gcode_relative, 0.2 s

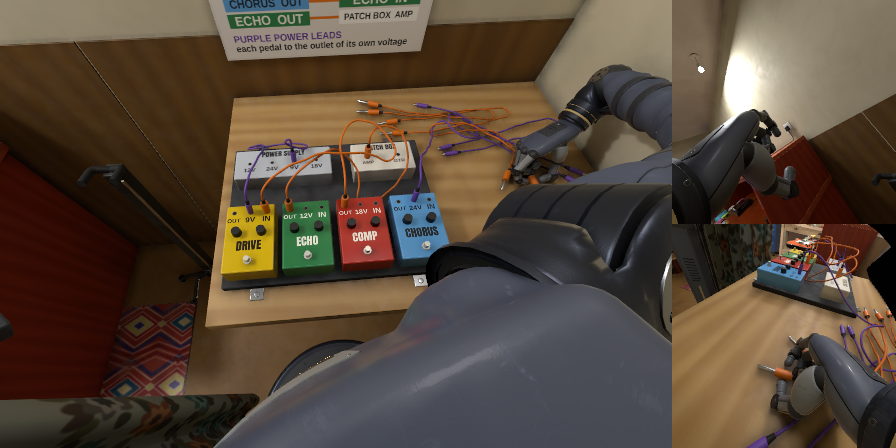R 181 -628 -2, -39 22 -89, 48 88 1, 13, tips 18 27 106, 17 67 108, 6 43 74, -10 40 66, -21 39 60. L 523 285 226, 86 0 -51, -51 0 -86, 33, tips 16 -14 110, 15 -80 110, 6 -43 74, -10 -40 66, -21 -39 60. Base. Head -35 60. Camera 105 -38 530, 40 -28 -87, -58 -82 0

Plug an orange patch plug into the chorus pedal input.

T1 G91 G1 X0.0 Y0.4 Z-2.3 A0.0 B0.0 C0.0 S12.9
T2 G91 G1 X0.0 Y0.0 Z0.0 A0.0 B0.0 C0.0 S33.0
